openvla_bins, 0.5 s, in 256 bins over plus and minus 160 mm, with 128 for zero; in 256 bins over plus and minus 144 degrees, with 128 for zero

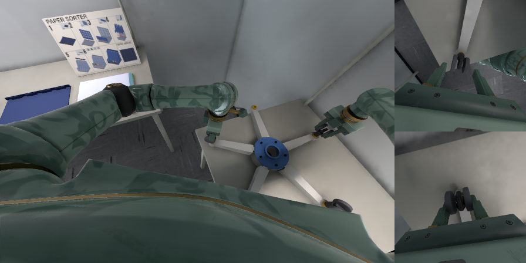R 589 -2 617, 1 46 89, 35 83 -43, 46. L 68 -2 554, 0 46 89, -24 86 -45, 62. Base. Camera 617, 0 -46 -89

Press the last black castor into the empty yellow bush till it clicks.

127 128 128 128 128 128 146 128 128 128 128 128 128 145 128 128 128
